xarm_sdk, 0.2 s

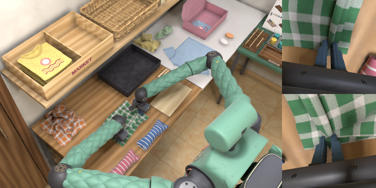R 683 -147 816, 0 -1 -100, 100 9 0, 11. L 643 96 818, 0 -1 -100, -100 -9 0, 9. Base. Camera -25 700 2474, 39 -46 -80, -73 -68 4
right.set_servo_cartesian([683.2, -146.8, 815.8, -179.8, 0.5, 95.3])
right.set_gripper_position(82)
left.set_servo_cartesian([642.6, 96.4, 817.6, 179.9, -0.7, -85.1])
left.set_gripper_position(69)
base.move(0.0, 0.0, 0.0)

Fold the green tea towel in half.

right.set_servo_cartesian([678.2, -146.8, 815.3, -179.7, 0.5, 95.3])
right.set_gripper_position(198)
left.set_servo_cartesian([638.6, 96.4, 817.3, 179.9, -0.6, -85.1])
left.set_gripper_position(154)
